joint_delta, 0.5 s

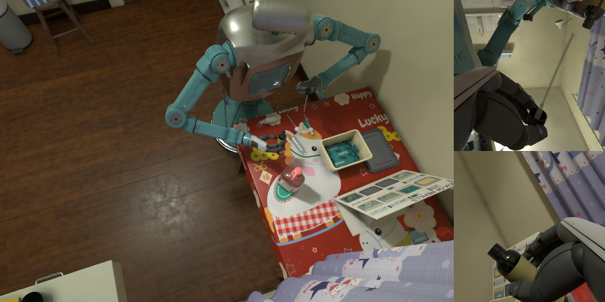R joints 35 56 -68 116 -109 -30 -141, 449 -75 874, 17 98 -8, 91 -12 41, 30, tips 16 23 125, 22 68 126, 4 68 125. L joints 44 67 -85 140 40 45 -135, 327 86 1020, 57 -35 75, 38 91 13, 16, tips 16 -31 124, 21 -64 126, 4 -59 125. Torso joints 209. Base. Camera 834 -537 2061, -34 17 -93, 39 92 3

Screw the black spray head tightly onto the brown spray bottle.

R413265472422503414328485t503522494i498485495m500495498 L498498500497499502500485t500489497i500508498m500504499 B500500500
